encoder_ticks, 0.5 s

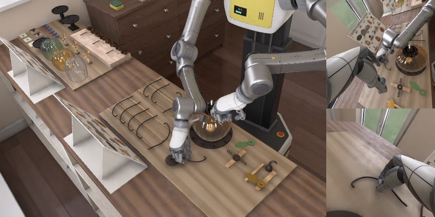R joints 47 4 -49 57 19 -50 54, 747 77 796, -3 24 -97, 99 14 0, 0, tips 18 43 123, 19 59 124, 7 47 80, -11 44 71. L joints 69 64 -66 103 98 -59 -7, 652 215 1041, -16 5 -99, -51 85 13, 25, tips 15 -22 122, 17 -79 123, 6 -47 80, -11 -44 71. Torso joints 786. Base. Camera 1386 620 1903, -51 -51 -69, -63 77 -10
2583,2093,1486,2702,2267,1484,2658,0,18,43,123,19,59,124,7,47,80,-11,44,71,2839,2773,1300,3215,3161,1377,1973,25,15,-22,122,17,-79,123,6,-47,80,-11,-44,71,786,0,0,2048

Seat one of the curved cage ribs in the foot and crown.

2586,2138,1504,2807,2303,1420,2668,0,19,49,120,20,55,122,7,47,76,-11,44,67,2903,2680,1226,3177,2963,1381,2502,25,15,-21,122,17,-79,123,6,-47,81,-11,-44,70,785,0,0,2048
